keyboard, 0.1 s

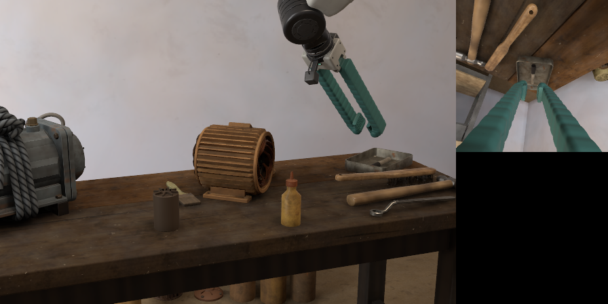R 348 350 1558, 48 69 55, -75 0 66, 27. Camera 484, 0 26 97, 100 1 0

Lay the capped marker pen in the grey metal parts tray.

esc
